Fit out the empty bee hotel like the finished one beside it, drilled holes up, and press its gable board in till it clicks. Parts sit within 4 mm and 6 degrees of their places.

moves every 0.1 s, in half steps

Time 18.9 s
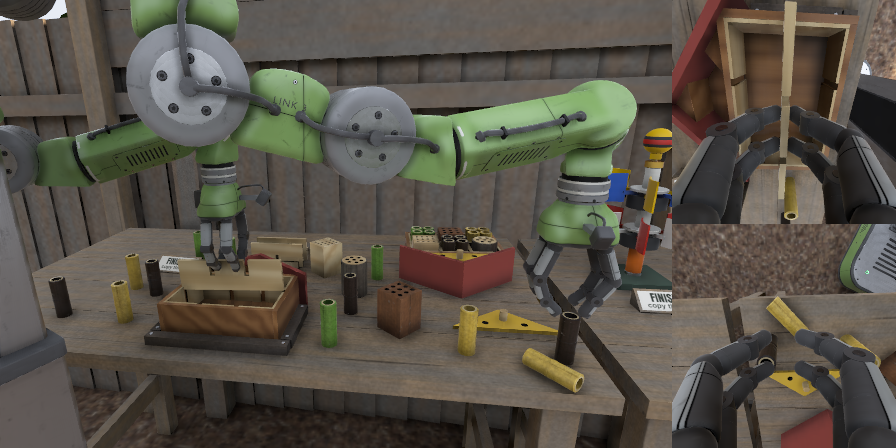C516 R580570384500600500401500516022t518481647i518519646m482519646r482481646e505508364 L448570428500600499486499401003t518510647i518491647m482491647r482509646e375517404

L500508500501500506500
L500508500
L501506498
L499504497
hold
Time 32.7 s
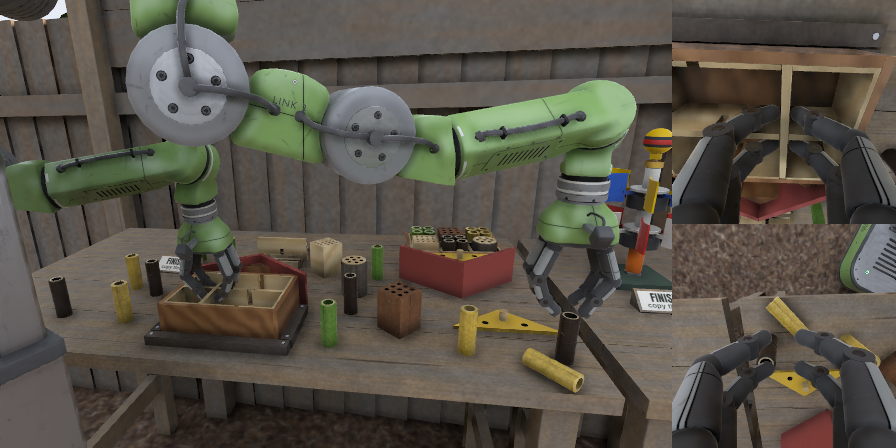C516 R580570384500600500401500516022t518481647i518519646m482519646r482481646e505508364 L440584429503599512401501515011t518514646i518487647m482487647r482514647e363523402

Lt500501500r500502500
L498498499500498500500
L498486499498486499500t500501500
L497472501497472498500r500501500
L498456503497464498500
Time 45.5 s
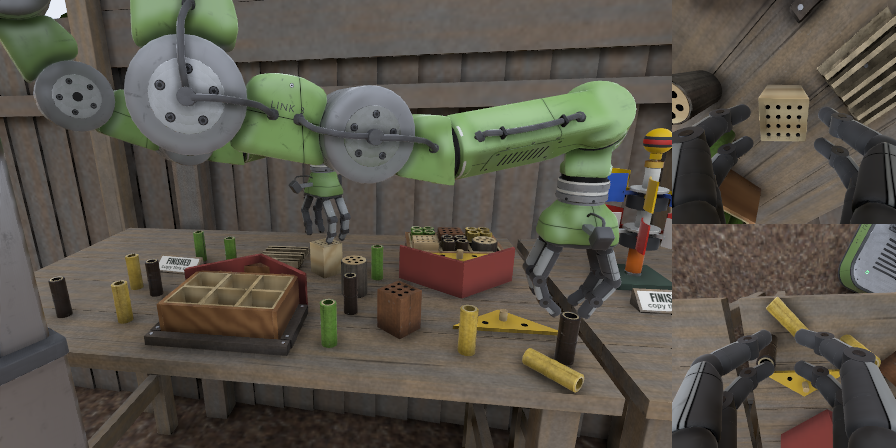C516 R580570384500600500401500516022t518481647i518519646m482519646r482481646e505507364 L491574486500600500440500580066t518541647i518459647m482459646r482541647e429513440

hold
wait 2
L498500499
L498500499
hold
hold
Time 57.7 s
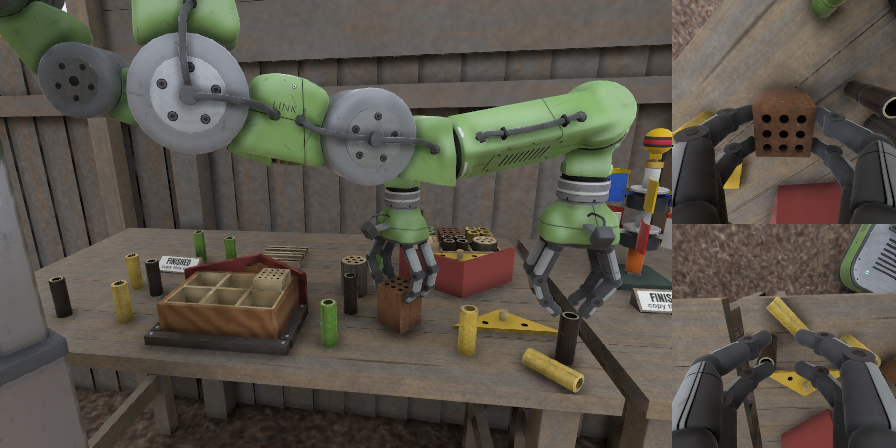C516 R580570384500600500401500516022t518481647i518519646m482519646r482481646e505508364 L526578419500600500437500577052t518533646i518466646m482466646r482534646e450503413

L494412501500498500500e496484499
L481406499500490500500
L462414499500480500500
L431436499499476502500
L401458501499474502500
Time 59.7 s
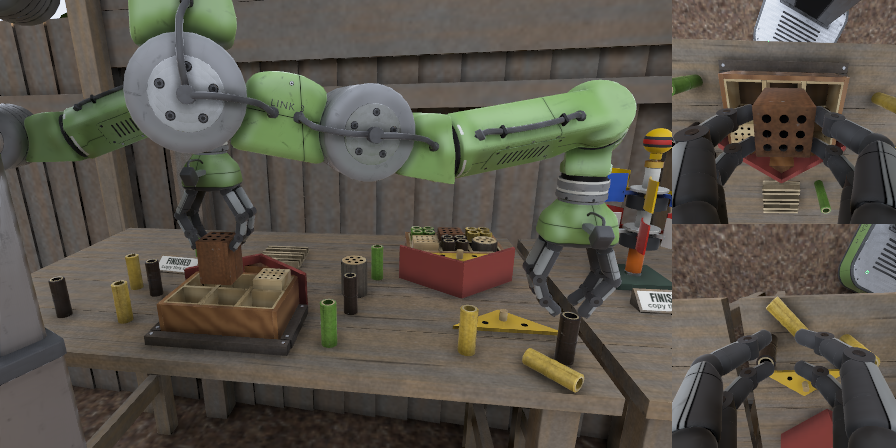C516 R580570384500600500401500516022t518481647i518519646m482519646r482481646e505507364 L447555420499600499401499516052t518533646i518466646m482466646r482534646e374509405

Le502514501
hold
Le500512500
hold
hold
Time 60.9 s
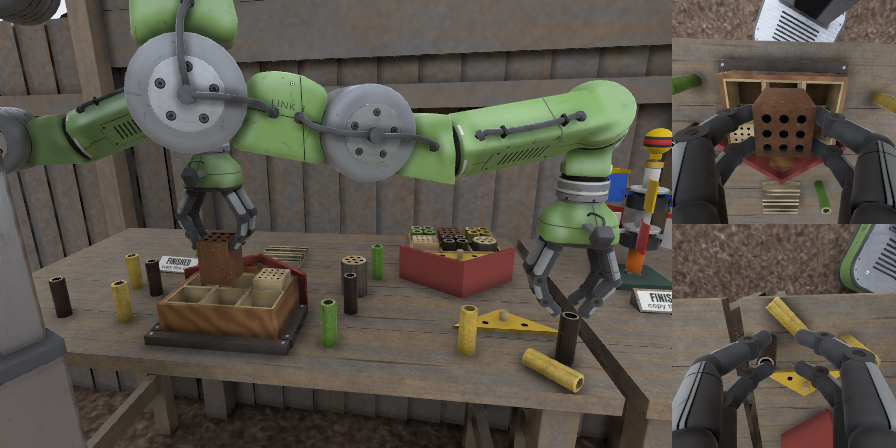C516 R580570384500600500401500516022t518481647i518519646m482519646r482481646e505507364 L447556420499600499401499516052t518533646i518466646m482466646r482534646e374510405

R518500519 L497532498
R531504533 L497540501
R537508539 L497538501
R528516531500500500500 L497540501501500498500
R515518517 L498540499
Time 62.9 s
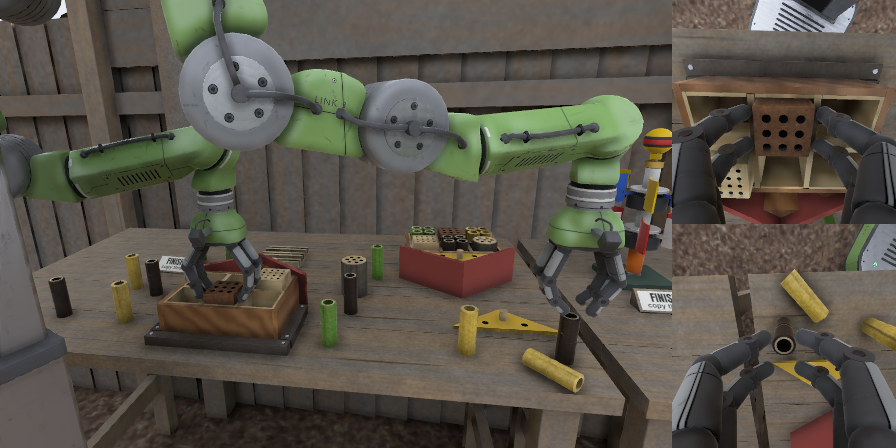C516 R588574392500600500401500516022t518481647i518519646m482519646r482481646e515506369 L447578420499600499401499516063t518539647i518460646m482460646r482541646e372521405

L510458507r500501500
L534456521500502500500r500499500
L562468537t500497500i500503500m500503500r500495500
L584484551500502500500t500496500i500505500m500505500r500495500
L597494560t500499500i500501500m500501500r500499500
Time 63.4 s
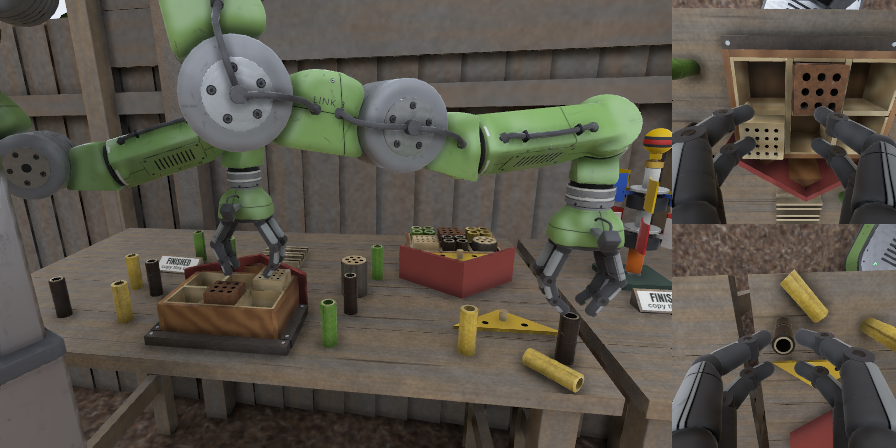C516 R588574392500600500401500516022t518481647i518519646m482519646r482481646e515506369 L461571428499600499402499518057t518536647i518463646m482463646r482537647e385520408

L600498562501502498500t500497500i500504500m500504500r500496500
L600498562t500501500i500500501m500500501r500499500
L599498561501504498500
L599498561t500501500i500499500
L599498561502502497500
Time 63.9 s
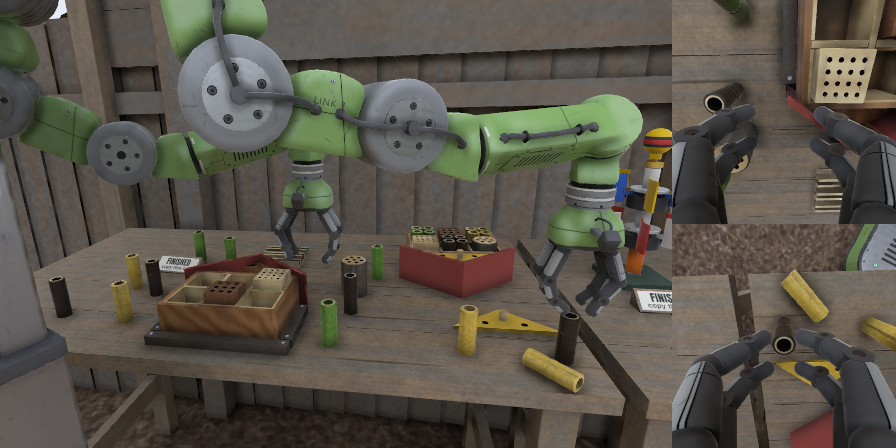C516 R588574392500600500401500516022t518481647i518519646m482519646r482481646e514506369 L487571444499600498402499520057t518537647i518464647m482463647r482536647e413517418

L599498561502502497500
L595500559
L579506548502502497500
L548518530
L520522513502502497500
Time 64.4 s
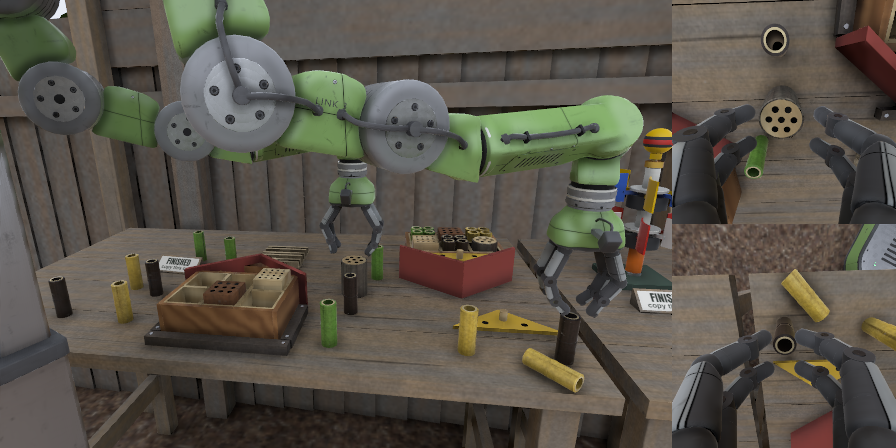C516 R588574392500600500401500516022t518481647i518519646m482519646r482481646e514506369 L507573456499600499402499521057t518537647i518464647m482463647r482536647e435509428

L503514502
hold
hold
L498500499
L498508499
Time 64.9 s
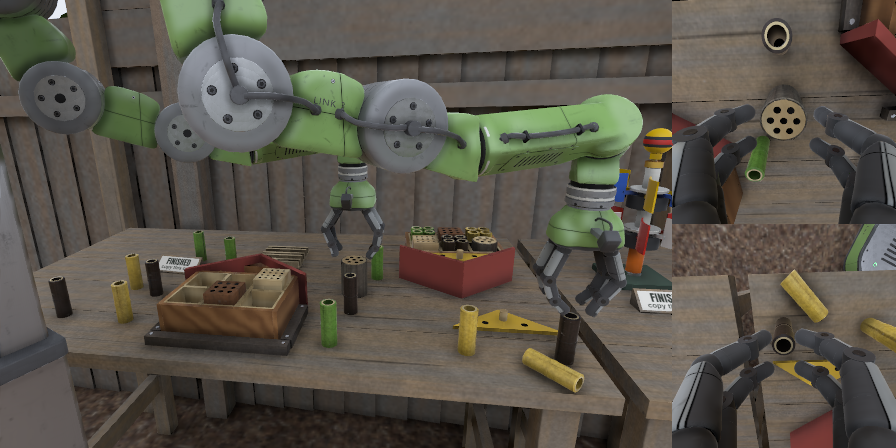C516 R588574392500600500401500516022t518481647i518519646m482519646r482481646e514506369 L507575456500600500402500522057t518537647i518464647m482463647r482536647e435510428

L498520499
L498530499t500495500i500505500m500505500r500495500
L496534499501502498500
L496526499t500495500i500505500m500506500r500495500
L496514499t500495500i500505500m500506500r500495500
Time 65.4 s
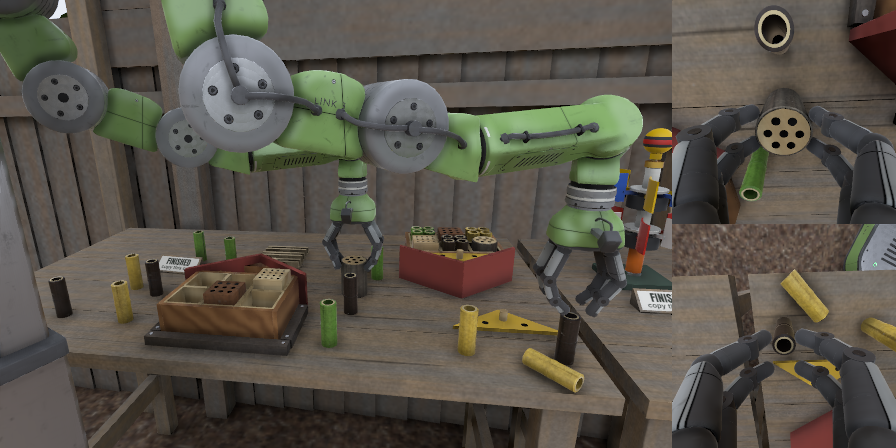C516 R588574392500600500401500516022t518481647i518519646m482519646r482481646e514506369 L507582457500600500403500523047t518531647i518468647m482468647r482531647e435512428

Lt500495500i500505500m500506500r500495500
Lt500499500i500505500m500506500r500495500
Lt500498499m500505498r500496499
Lt500492498i500511497m500512496r500489497
Lt500486496i500518494m500519494r500481494
Lt500485496i500520494m500521494r500479494
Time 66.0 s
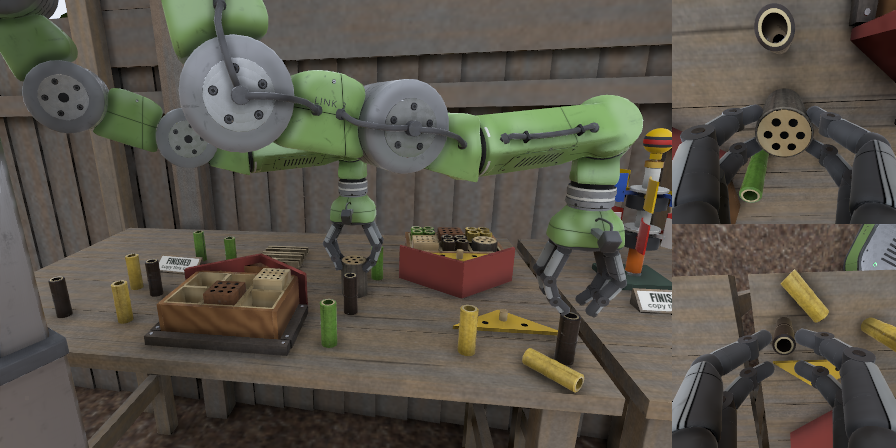C516 R588574392500600500401500516022t518481647i518519646m482519646r482481646e514506369 L507582457501600500403501523041t519529646i518472646m482472646r482528646e435512428

Lm500520494
hold
hold
L497496498
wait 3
L497478501
L497458501500498500500
L497432501
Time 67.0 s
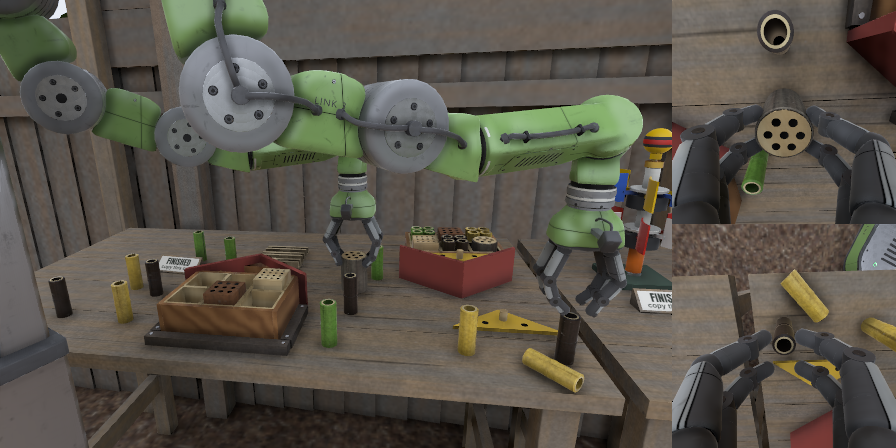C516 R588574392500600500401500516022t518481647i518519646m482519646r482481646e514506369 L507578456501600500402501522040t519528646i518472646m482472646r482528646e435511427

Re503498502 L494416498e503480502
L483408496500498500500e496482499
Re503504502 L468414493
L438434485499498502500
L411458479499498502500
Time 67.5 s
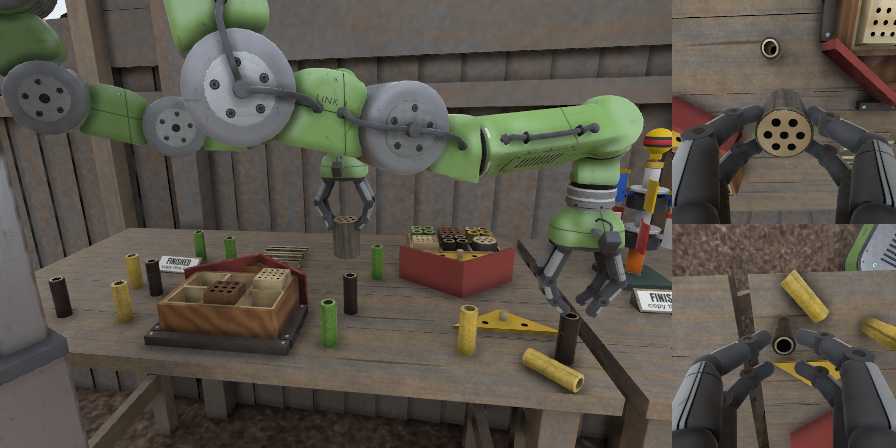C516 R588574392500600500401500516022t518481647i518519646m482519646r482481646e514506369 L501558455501600500402501521040t519528646i518472646m482472646r482528646e429508426

L391480475
L385492474499498502500
L384500472
L384500472501498503500
L385502474
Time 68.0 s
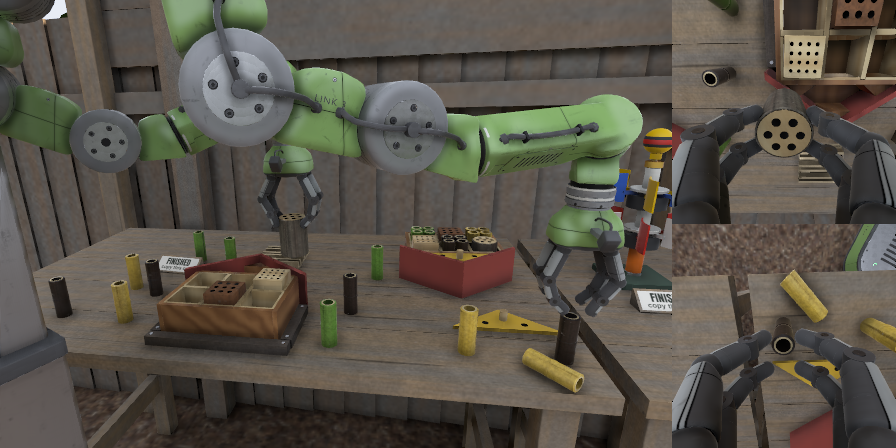C516 R588574392500600500401500516022t518481647i518519646m482519646r482481646e514506369 L473555448502600501402501519040t519528646i518472646m482472646r482528646e405512416

L385502474499498502500
L384502472498496503500e406506456
L384500472e409504453
L390502474
L399502475499498502500
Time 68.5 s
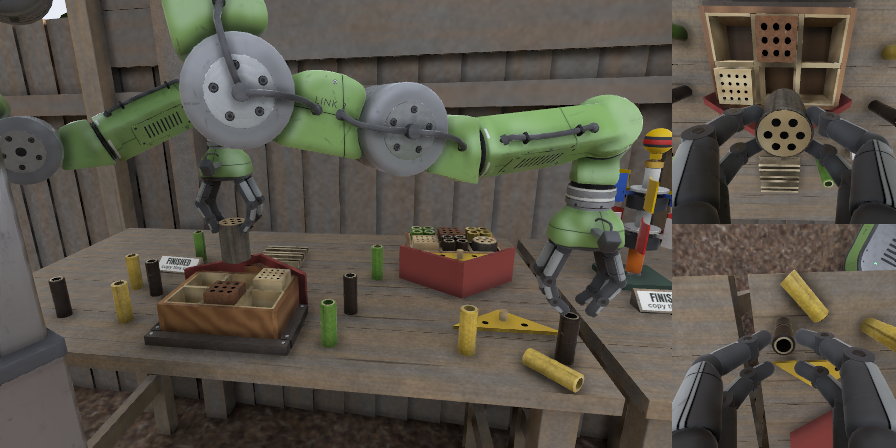C516 R588574392500600500401500516022t518481647i518519646m482519646r482481646e515507369 L445555442501600500402501517040t519528646i518472646m482472646r482528646e380514404

L421502481
L444500487
L470500494
hold
hold
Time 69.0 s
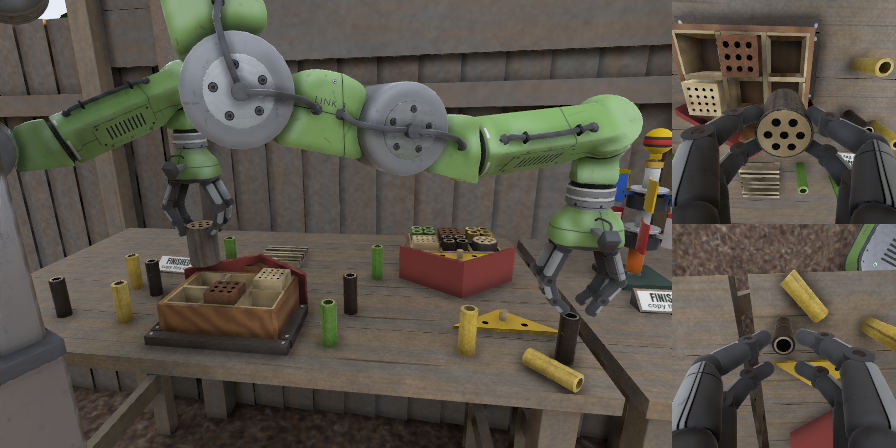C516 R588574392500600500401500516022t518481647i518519646m482519646r482481646e515507369 L433555439501600500401501516040t519528646i518472646m482472646r482528646e371513398

hold
hold
hold
L497500498
L497502498i501519494m501519495r501480494
hold
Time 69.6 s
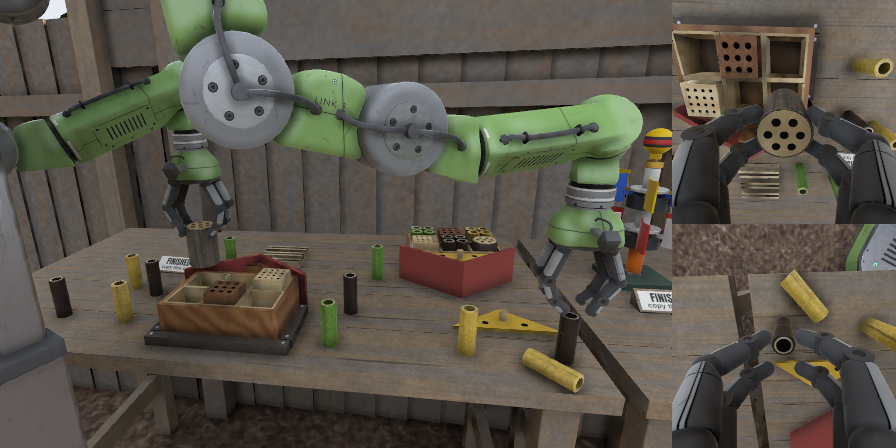C516 R588574392500600500401500516022t518481647i518519646m482519646r482481646e515507369 L433556439500600500401500516040t519528646i518472646m482472646r482528646e371513398

hold
hold
L496514499
L496530499
L497540501500498500500
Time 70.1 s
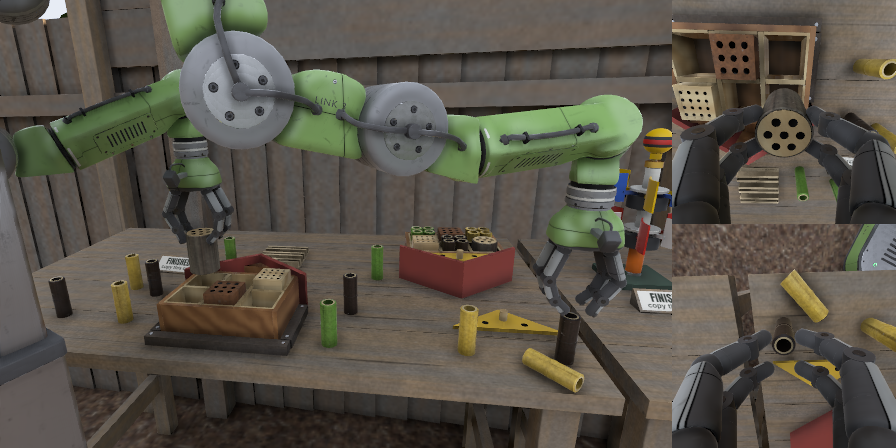C516 R588574392500600500401500516022t518481647i518519646m482519646r482481646e515507369 L433560439500600500401500516040t519528646i518472646m482472646r482528646e370514397

L499540502
L497540501
L497540498503500499500
L497550498
L498558499
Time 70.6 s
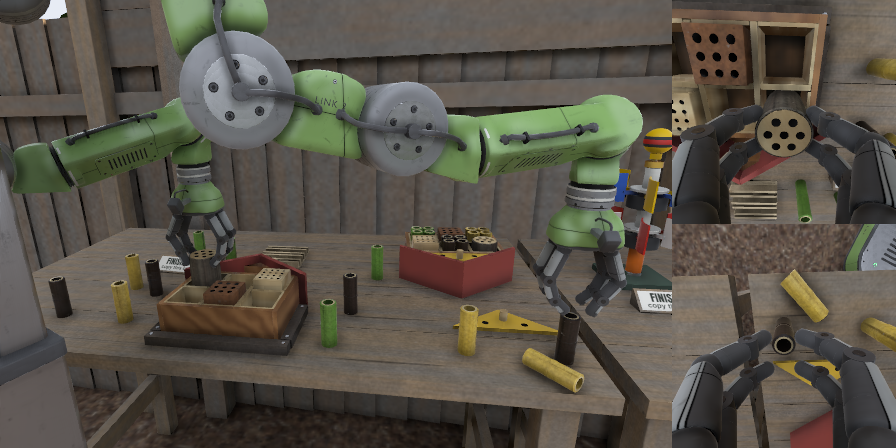C516 R588574392500600500401500516022t518481647i518519646m482519646r482481646e515507369 L433572439500600501401500516040t519528646i518472646m482472646r482528646e369519397

L498552499
L498540499t499490497i501515496m501515496r501485496
L496522499t500496499i500505499m500505499r500495499
L497508501t500501500i500499500m500499500r500501500
Lt500501500i500499500m500499500r500501500
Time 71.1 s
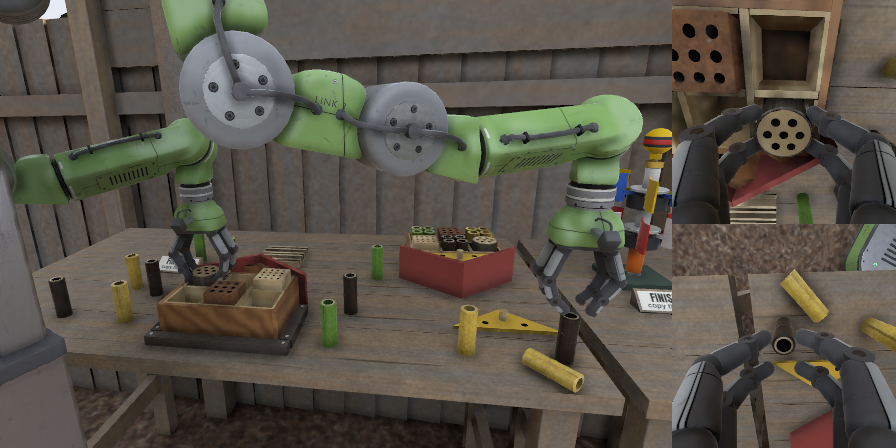C516 R588574392500600500401500516022t518481647i518519646m482519646r482481646e515507369 L433579439500600501401500516043t519529646i518470646m482470647r482529646e369522396

Lt500502500i500499500m500499500r500502500
Lt500503500i500498500m500498500r500502500
Lt500505500i500495500m500495500r500506500
Lt500506500i500494500m500494500r500507500
Li500493500m500493500r500508500
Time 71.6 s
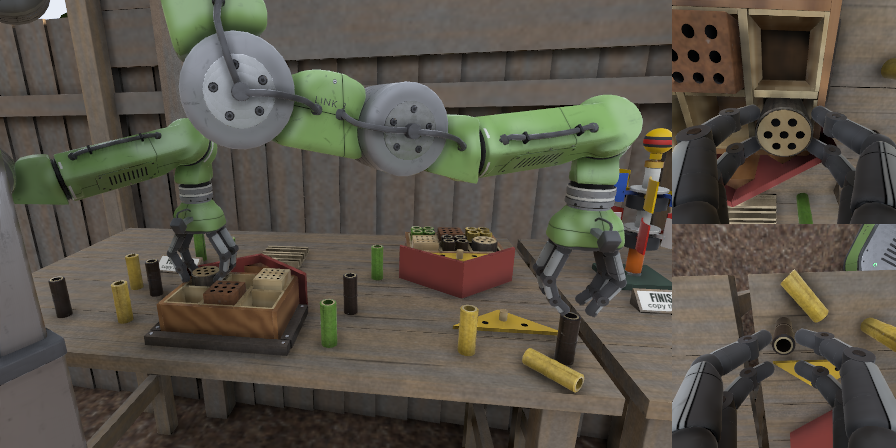C516 R588574392500600500401500516022t518481647i518519646m482519646r482481646e515507369 L433579439500600501401500516051t519535646i518468646m482468646r482533646e369522396

Lt500501501i500493501r500507501
L499498497i500493501m500493501r500505501
L501482498i500493501r500504501
L506464499m500497500r500501500
L530456498i500501500m500502500r500498500e524496521
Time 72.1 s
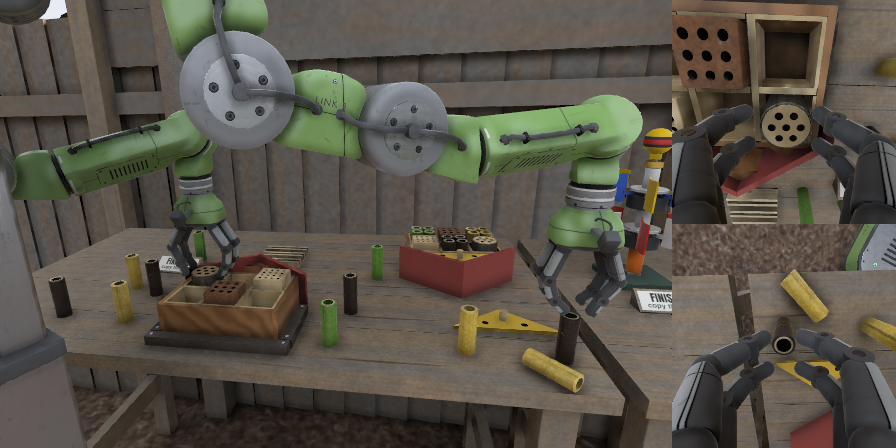C516 R588574392500600500401500516022t518481647i518519646m482519646r482481646e515507369 L434575439500600501401500516058t519535647i518461647m482462647r482538647e369521397

L558462496t499497500i500503500e545500537
L590476495t499491500i500509500m500508500r500492500e568504550
L610490494t500487500i500512500m500512500r500488500
L618498493498500499500t500487500i500512500m500512500r500488500
L619498491t500494500i500512500m500512500r500488500
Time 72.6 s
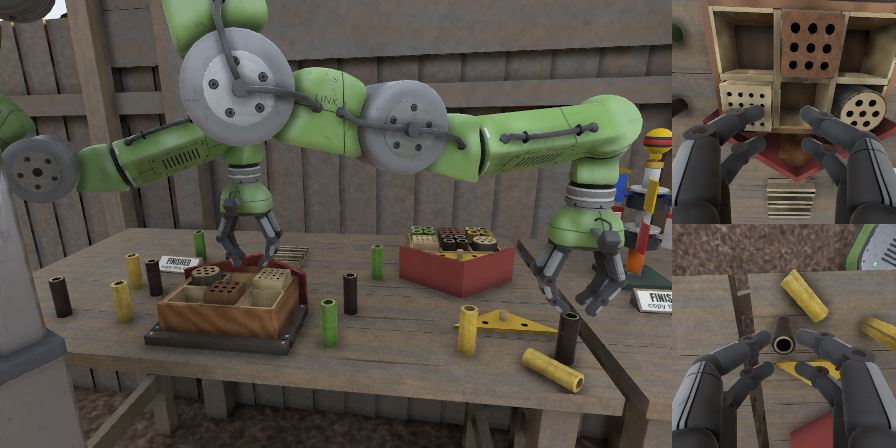C516 R588574392500600500401500516022t518481647i518519646m482519646r482481646e515506369 L460571438499600501401499516031t518521647i518474647m482475647r482526647e387521408

L619498491t500496500i500506500m500506500r500494500
L617498491i500502500m500502500r500498500
L618498493t500495498i500506498m500506498r500495498
L617498494t500500499i500502500m500502500r500498500
L613500494t500501500r500498500
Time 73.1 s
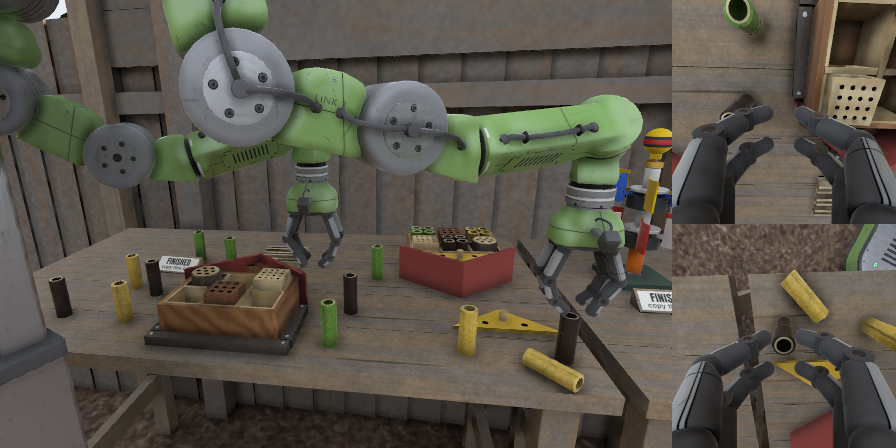C516 R588574392500600500401500516022t518481647i518519646m482519646r482481646e514506369 L490571436499600500401499515021t518518646i518481646m482481646r482519646e414517415

L603502494
L573512496
L540520498
L513518499
hold
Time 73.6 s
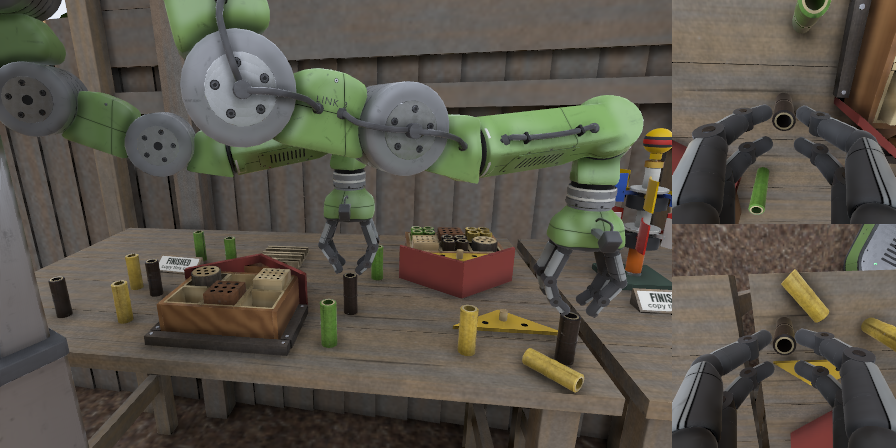C516 R588574392500600500401500516022t518481647i518519646m482519646r482481646e514506369 L504574435500600500401500515023t518519647i518480647m482481647r482519646e429514418

hold
L497498501
hold
L499502502t500497500i500503500m500503500r500498500
L497514501t500497499i500505498m500505498r500496499
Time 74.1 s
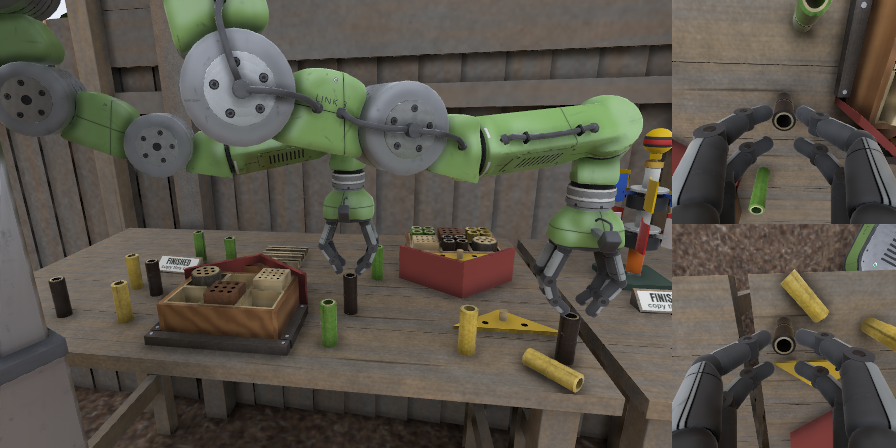C516 R588574392500600500401500516022t518481647i518519646m482519646r482481646e514506369 L505575435500600500401500516020t518518647i518482647m482482647r482518646e429514418

L497524501t500498500i500503500m500503500r500498500
L496528499t500496500i500505500m500505500r500496500
L497526501500502500500r500496501e503512502
Re502502501 L498516499t500496500i500505500m500505500r500496500e504512501
Lt500496500i500505500m500505500r500495500
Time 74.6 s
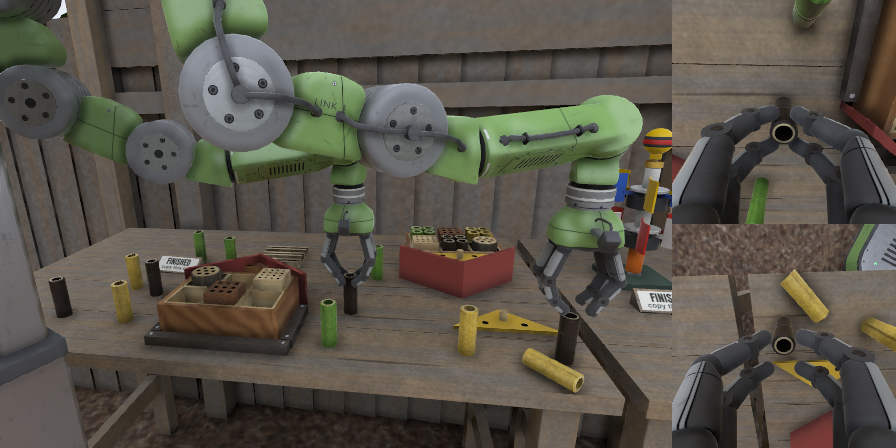C516 R588574392500600500401500516022t518481647i518519646m482519646r482481646e514507369 L504581435500600500401500516009t518513646i518488647m482488647r482513647e429517418

Lt500496500i500505500m500505500r500495500
Lt500496500i500505500m500505500r500495500
Lt500501500i500505500m500501500r500495500
Lt500499500i500503500m500501500
L496496499t500496499i500505498m500505498r500495498
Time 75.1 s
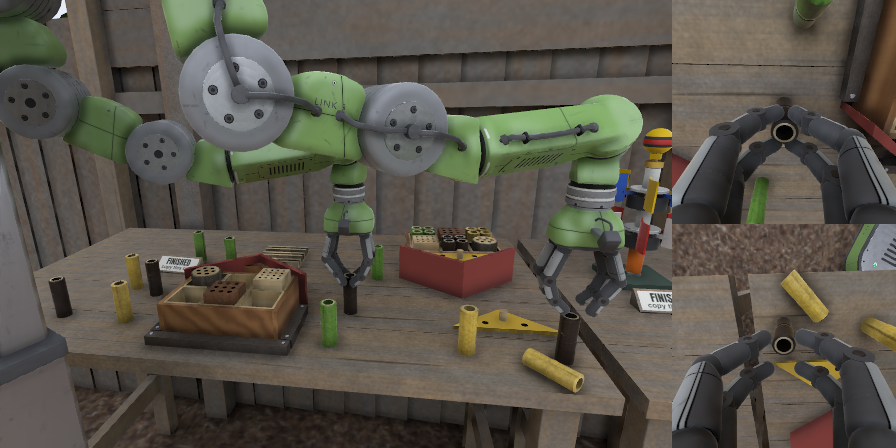C516 R588574392500600500401500516022t518481647i518519646m482519646r482481646e514507369 L504580435500600500401500516003t518511647i518492648m482491647r482509648e429517418

L497482501i500503498r500496498
L498464499i500505497m500507497r500495497
L498440499t500497499m500506498r500495498
L496424499
L488414499
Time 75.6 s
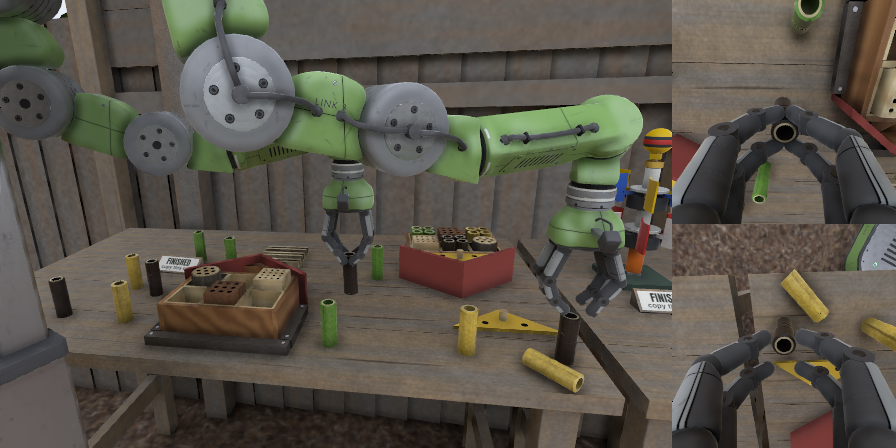C516 R588574392500600500401500516022t518481647i518519646m482519646r482481646e514507369 L504567435501600500401500516000t519509647i518493646m482493647r482508647e429513418

L474416499
L448430499
L422450498
L400474495
Re502498501 L390488496e412514484
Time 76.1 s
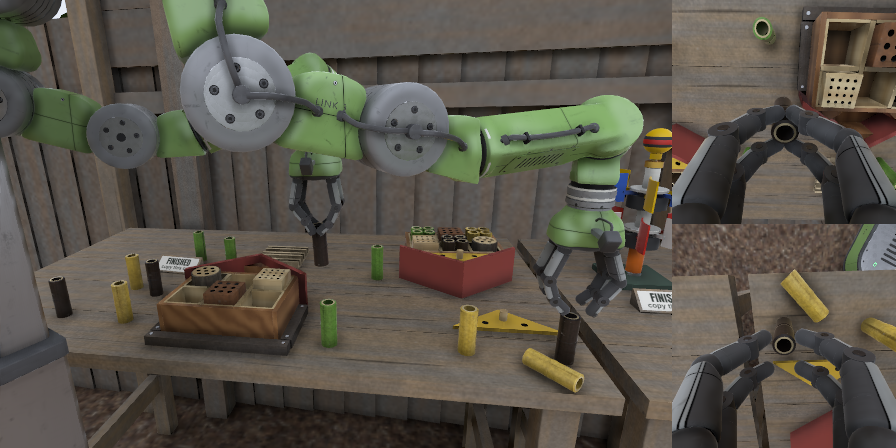C516 R588574392500600500401500516022t518481647i518519646m482519646r482481646e514507369 L487554434501600501401501516000t519509647i518493646m482493647r482508647e416510416

L387498496e407514481
L387502496e406512478
L388502495e406508475
L390502496
L394502496
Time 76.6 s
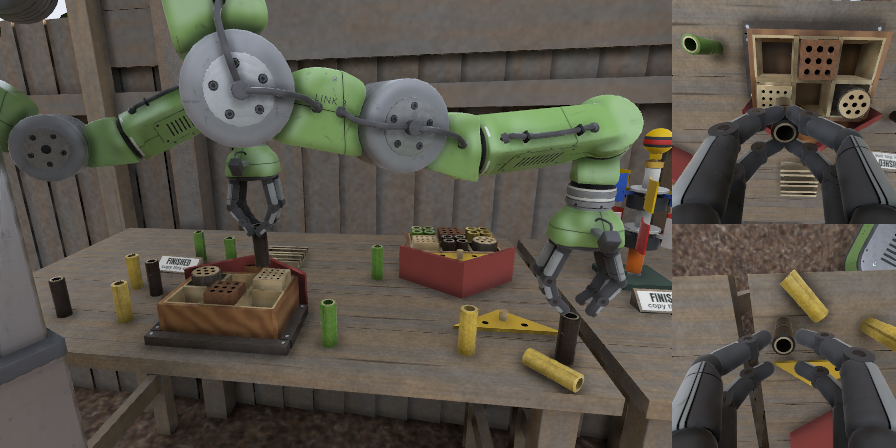C516 R588574392500600500401500516022t518481647i518519646m482519646r482481646e515506369 L460554434501600500401501517000t519509647i518493646m482493647r482508647e391513410

L403502498
L423502496
L446502498
L472502498
hold
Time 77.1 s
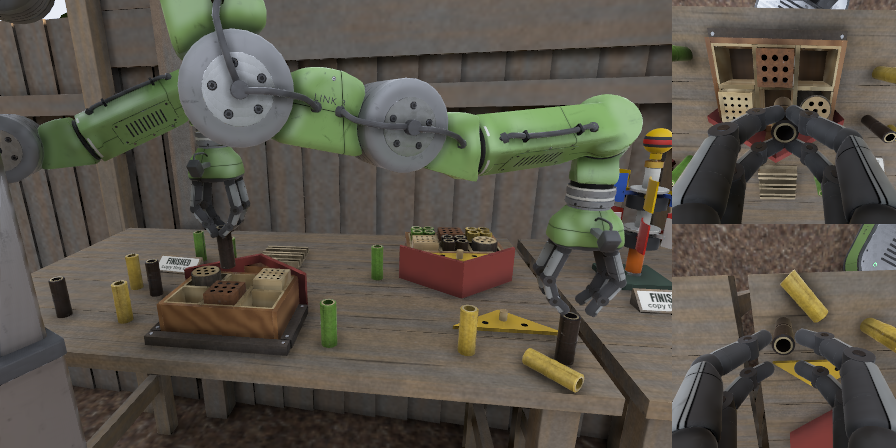C516 R588574392500600500401500516022t518481647i518519646m482519646r482481646e515506369 L446554433501600500401501516000t519509647i518493646m482493647r482508647e377513404

hold
hold
hold
L496514499501500503500i501504499m501504499
L498530499502498504500
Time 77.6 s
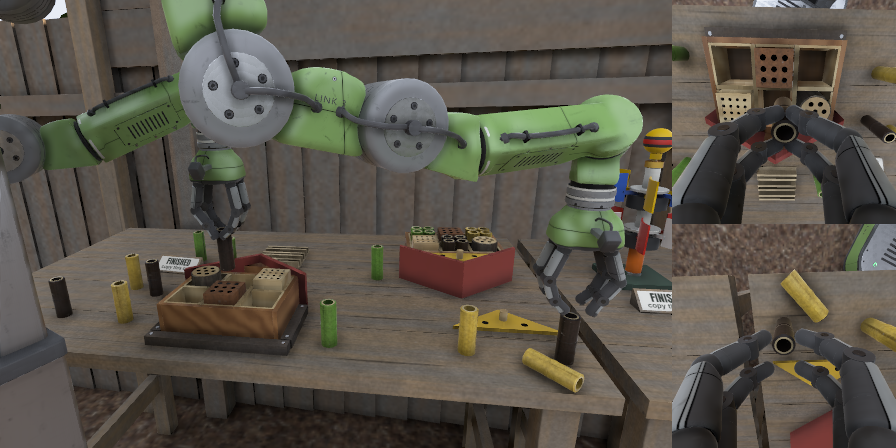C516 R588574392500600500401500516022t518481647i518519646m482519646r482481646e515506369 L446556433499600500401499516000t519509647i518492647m482493647r482508647e377513404

L498540499502498504500
L498540499502500504500
L498538499
L498536499
L496544499
